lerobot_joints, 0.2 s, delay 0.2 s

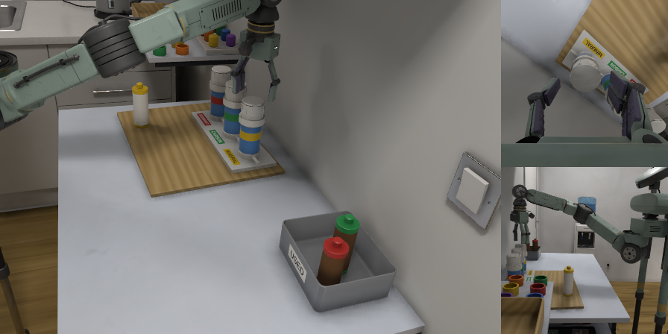R joints 40 120 -93 58 -62 103 159, 824 -82 210, 0 1 -100, -67 74 1, 82. Torso joints 612. Base. Camera 424 -1065 652, 32 78 -53, 94 -33 8
{"j1.pos": 40.2, "j2.pos": 120.1, "j3.pos": -93.1, "j4.pos": 58.3, "j5.pos": -62.0, "j6.pos": 102.9, "j7.pos": 158.6, "grip.pos": 69, "t1.pos": 612.2, "forward.pos": 0.0, "left.pos": 0.0, "turn_left.pos": 0.0}

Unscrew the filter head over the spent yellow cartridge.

{"j1.pos": 41.0, "j2.pos": 119.7, "j3.pos": -93.2, "j4.pos": 60.1, "j5.pos": -62.1, "j6.pos": 101.7, "j7.pos": 159.9, "grip.pos": 69, "t1.pos": 612.2, "forward.pos": 0.0, "left.pos": -0.2, "turn_left.pos": 0.0}
